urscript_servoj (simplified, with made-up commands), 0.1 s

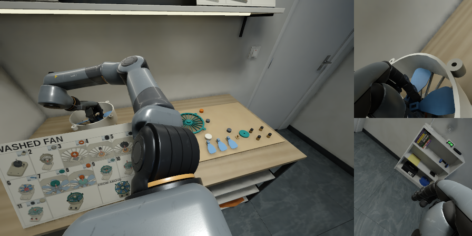R joints -66 102 83 144 84 -67 57, 435 -267 267, 0 0 -100, 100 1 0, 96, tips 17 -13 122, 29 106 123, 6 107 125, -18 107 121. L joints 149 114 44 72 -66 -85 -99, -231 674 139, 2 5 -100, -35 -93 -5, 7, tips 16 -30 123, 25 -62 125, 6 -44 69, -13 -41 62. Torso joints 587. Base. Head 76 40. Camera 71 83 552, 19 75 -64, 97 -24 0
right: servoj([-1.1464, 1.7720, 1.4549, 2.5094, 1.4633, -1.1652, 0.9950])
right: rq_move(0)
right: set_thumb([0.017, -0.013, 0.122])
right: set_index([0.029, 0.106, 0.123])
right: set_middle([0.006, 0.107, 0.125])
right: set_ring([-0.018, 0.107, 0.121])
left: servoj([2.6030, 1.9864, 0.7723, 1.2617, -1.1452, -1.4801, -1.7295])
left: rq_move(236)
left: set_thumb([0.016, -0.030, 0.123])
left: set_index([0.025, -0.062, 0.125])
left: set_middle([0.006, -0.044, 0.069])
left: set_ring([-0.013, -0.041, 0.062])
set_torso([0.587])
set_base([0.000, 0.000, 0.0000])
set_head([1.3271, 0.6905])

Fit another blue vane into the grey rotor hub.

right: set_index([0.029, 0.106, 0.124])
left: servoj([2.6026, 1.9814, 0.7721, 1.2649, -1.1486, -1.4815, -1.7284])
left: rq_move(237)
left: set_middle([0.006, -0.044, 0.074])
left: set_ring([-0.013, -0.040, 0.065])
set_base([0.000, 0.000, 0.0001])
